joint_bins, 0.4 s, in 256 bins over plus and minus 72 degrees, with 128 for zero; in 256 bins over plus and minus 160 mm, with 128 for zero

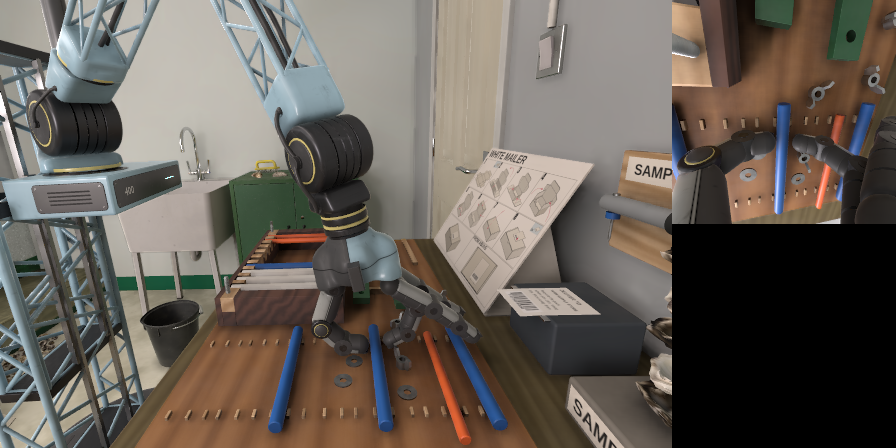R joints 33 47 -3 102 22 23 -51, 658 -392 20, 20 -1 -98, 98 -7 20, 20, tips 0 -22 158, 30 123 159, 0 21 160, -30 125 157. Torso joints 566. Camera 595 -820 322, 3 96 -27, 100 -4 -5

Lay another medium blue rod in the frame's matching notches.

128 128 128 128 128 128 128 10 128 131 128 128 128 128 128 123 128 128 128 128 128
